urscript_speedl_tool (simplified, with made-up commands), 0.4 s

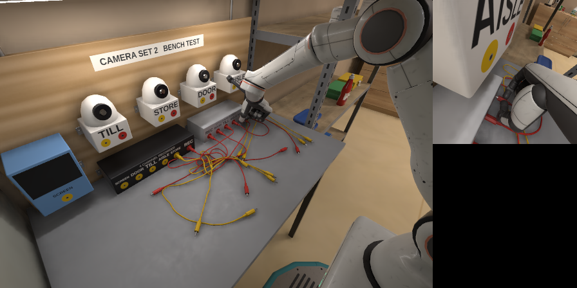R 138 529 833, -28 95 14, 67 9 73, 0, tips 25 52 154, 26 78 156, 9 64 89, -14 62 79, -32 59 71. Base. Camera 1344, 0 63 78, 100 0 0

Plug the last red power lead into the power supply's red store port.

speedl(in_tool([0.007, -0.002, -0.005, -0.01, 0.16, 0.04]), a=5)
rq_move(254)
set_thumb([0.000, 0.000, 0.000])
set_index([0.000, 0.000, 0.000])
set_middle([0.000, 0.000, 0.000])
set_ring([0.000, 0.000, 0.000])
set_little([0.000, 0.000, 0.000])
set_base([0.000, 0.000, 0.000])
